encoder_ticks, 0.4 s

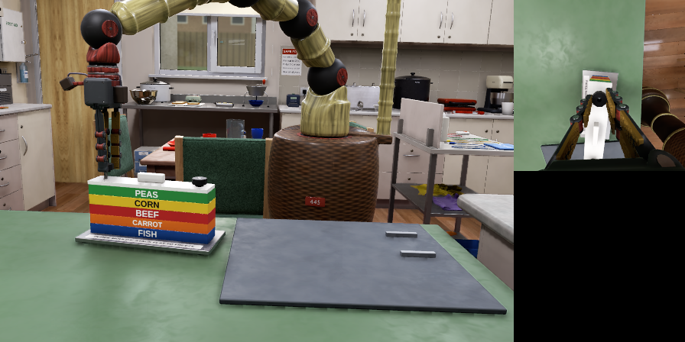R joints 33 43 21 52 1 64 -133, 680 -412 171, 1 1 -100, -98 -17 -1, 28. Torso joints 257. Base. Camera 1574 144 363, -95 -23 -20, -24 97 3
2420,2533,2287,2640,2057,2772,535,28,257,0,0,2048

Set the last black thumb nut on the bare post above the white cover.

2419,2540,2289,2641,2053,2765,886,18,257,0,0,2048
